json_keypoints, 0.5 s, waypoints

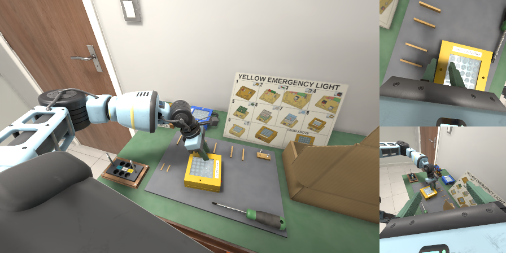R 376 -186 1349, 41 84 -35, 88 -25 41, 110. L 490 151 950, 15 -42 -89, -96 -29 -3, 31. Base. Camera 131 39 1415, 67 35 -66, 46 -89 0
{"right": {"points": [326.6, -286.9, 1391.6, 318.6, -169.2, 1322.9, 432.5, -202.2, 1376.1]}, "left": {"points": [471.9, 201.8, 1057.5, 466.0, 143.5, 949.8, 514.7, 158.3, 951.1]}, "base": [0.0, 0.0, 0.000]}

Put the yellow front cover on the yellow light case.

{"right": {"points": [326.7, -286.8, 1391.5, 318.6, -169.2, 1322.8, 432.6, -202.1, 1376.0]}, "left": {"points": [478.9, 191.7, 1070.4, 475.7, 134.0, 962.7, 519.5, 147.8, 963.8]}}
